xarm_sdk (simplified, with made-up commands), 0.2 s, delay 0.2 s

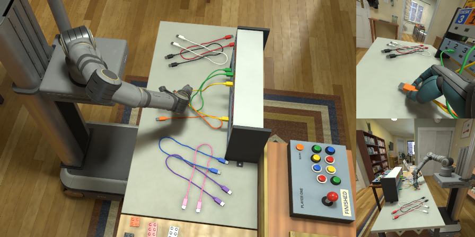R 398 38 24, -38 31 -87, 63 78 0, 4, tips 13 27 105, 13 50 106, 6 37 57. Base. Camera 491 -824 1262, -6 51 -86, 99 12 0
arm.set_servo_cartesian([397.7, 37.6, 23.8, -179.9, -29.6, 140.8])
arm.set_gripper_position(37)
arm.move_thumb(12.7, 27.3, 104.5)
arm.move_index(13.2, 49.8, 105.8)
arm.move_middle(5.7, 37.0, 57.2)
base.move(0.0, 0.0, 0.0)

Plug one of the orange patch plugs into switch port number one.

arm.set_servo_cartesian([397.3, 37.0, 43.0, -179.9, -29.6, 140.8])
arm.set_gripper_position(0)
arm.move_thumb(14.0, 39.3, 100.8)
arm.move_index(15.0, 38.5, 102.1)
arm.move_middle(5.7, 37.1, 54.3)
base.move(0.1, 0.0, 0.0)
